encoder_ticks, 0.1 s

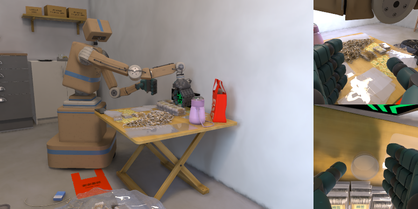R joints 82 20 40 18 -98 57, 809 -232 545, 9 0 -100, 64 -77 6, 79, tips 0 -54 180, 43 50 184, 14 50 184, -14 50 184, -43 50 184. L joints 39 -6 97 77 -87 26, 534 -144 641, -8 -99 -10, -100 8 0, 87, tips 0 58 181, 43 -55 184, 14 -55 184, -14 -55 184, -43 -55 184. Torso joints 137. Camera 591 -1979 883, 2 98 -20, 100 -1 1
2976,2278,2501,2250,932,2693,79,0,-54,180,43,50,184,14,50,184,-14,50,184,-43,50,184,2487,1983,3146,2922,1056,2347,87,0,58,181,43,-55,184,14,-55,184,-14,-55,184,-43,-55,184,137

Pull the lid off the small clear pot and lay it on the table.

2972,2275,2497,2248,942,2693,74,0,-50,180,43,49,184,14,49,184,-14,49,184,-43,49,184,2487,1983,3146,2922,1056,2347,88,0,59,181,43,-56,184,14,-56,184,-14,-56,184,-43,-56,184,137
